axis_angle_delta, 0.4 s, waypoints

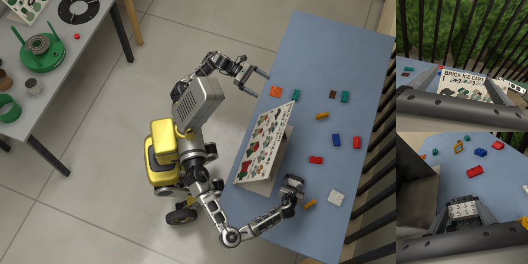R 515 -278 55, 45 69 -57, 84 -55 1, 62. L 417 112 368, 73 -66 -16, -65 -75 10, 110. Base. Camera 33 -772 1914, 3 42 -91, 98 -17 -4

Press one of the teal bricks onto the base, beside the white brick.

right position: 0.0 0.1 0.0; rotation: -0.18 0.98 0.00 0.5; gripper: 8.2
left position: 0.0 0.0 0.0; gripper: 8.4
base: 0.0 0.0 0.0
